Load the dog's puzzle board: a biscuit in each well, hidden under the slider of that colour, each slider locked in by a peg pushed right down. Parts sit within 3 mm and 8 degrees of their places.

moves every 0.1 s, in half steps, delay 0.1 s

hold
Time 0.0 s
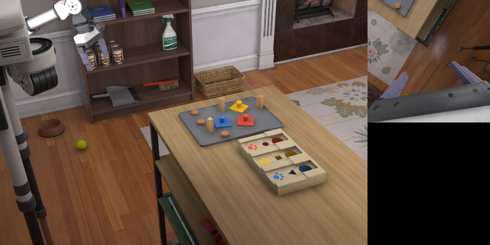C532 R415685658523597494461503408110e319665663

Re504510504
Re515530511
hold
hold
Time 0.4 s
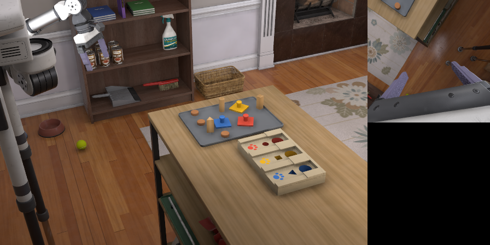C532 R415685658523597494461503408110e321668665

hold
hold
B506498495
B519493485
B534486473
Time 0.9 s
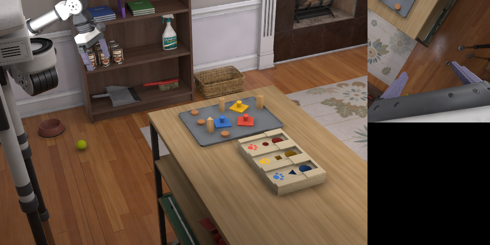C532 R417685658523597494460503408110e322669665

B544481465
B549480461
B547481462
B540484468
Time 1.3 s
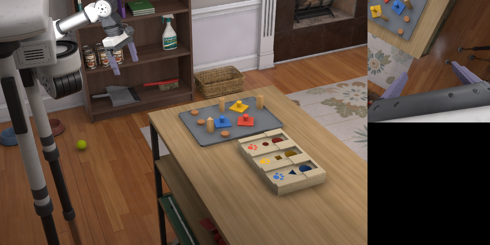C532 R447685645522597491451503413110e350669663

B528488478
B513494490
hold
hold
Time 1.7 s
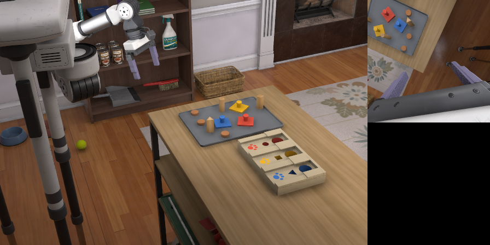C532 R462685637521597490446503416110e371669659

hold
hold
hold
hold
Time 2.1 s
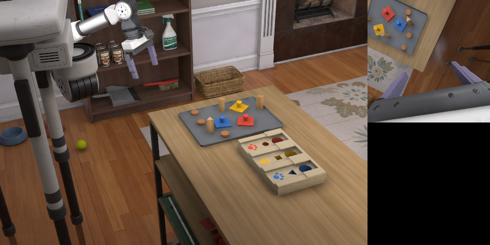C532 R461685637521597490446503416110e370669659

hold
R504500500500498500500
R512500501500494500500
R524500503502486500500
R538500504504476500500
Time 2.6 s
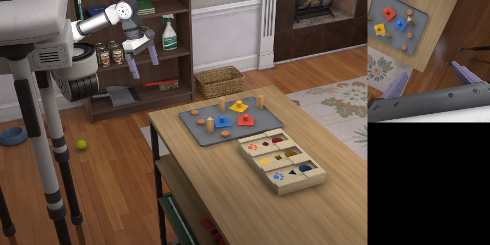C532 R462685637522597490448503415110e371669660

R552500505506468498500
R566500504506462496500
R576498502506458492500
R584496499505456488500
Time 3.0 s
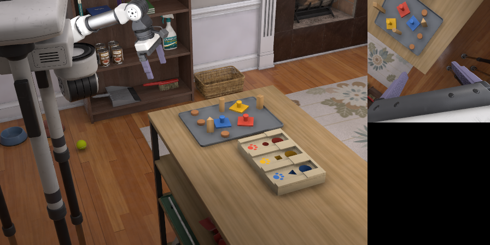C532 R474685638524597499469507405110e379661664

R590494495505454484500
R594492491505452482500e571444512
R593488485503454478500e574440504
R591486481501460474500e568444498
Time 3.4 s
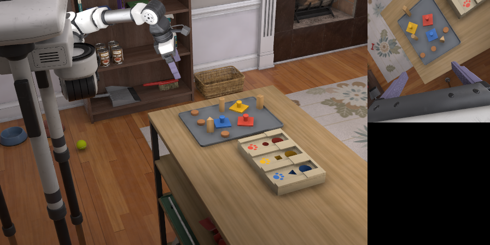C532 R493684637532594512504511401110e394650667

R587484477501464474500e566450496
R577484476499468474500e562456493
R567484474497476476500e550464491
R553486477497482480500e539468490
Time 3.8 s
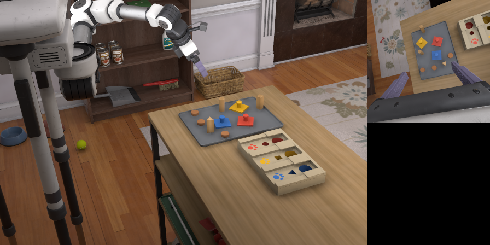C532 R512681632543587522534507406110e409638666

R541488482497486484500e530474490
R527492486497490488500e518484495
R512496493
R502498498500500498500
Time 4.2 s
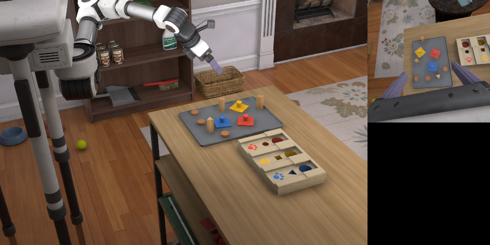C532 R521678628551582526545500410110e417632664

hold
hold
hold
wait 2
R496520504500504498460
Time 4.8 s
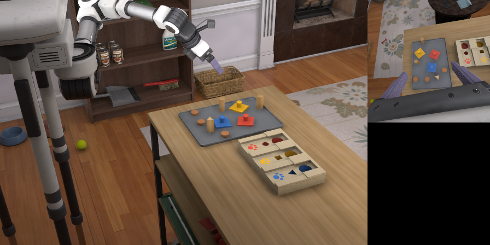C532 R521678627551582525545500410110e417632664

R490542509502510498460
R485562513502518496460
R483578515502526494460
R479590517502532492467
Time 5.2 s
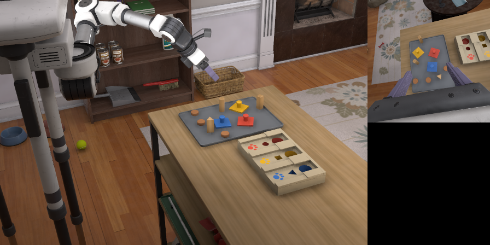C532 R519689630556580521535500406080e412639666

R477594515501534490500
R479596515501534490500
R481596515502532492500e432570496
R483588511502526494500e448556493
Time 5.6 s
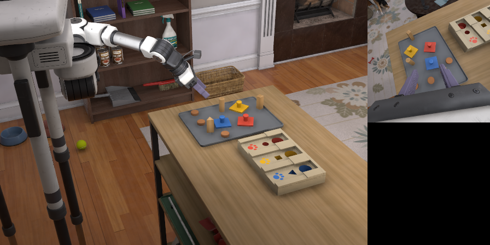C532 R515710633565576507511500401054e397657669

R486576509500518494500e466546494
R494558506
R498538502500502500500
R498518500
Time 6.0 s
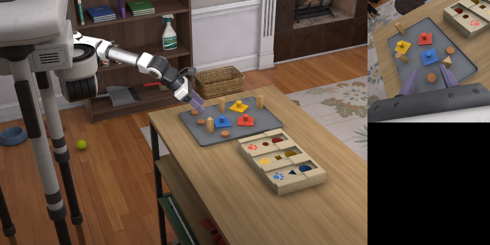C532 R513724635568573500500500400054e389668667

hold
hold
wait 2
R500518502
R498536502
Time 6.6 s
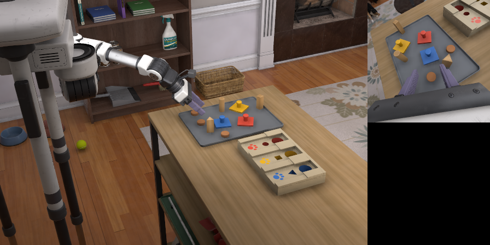C532 R512726635568574500500500400054e389669667

R498546502
R500546502
R500538500
R498528500500500500474
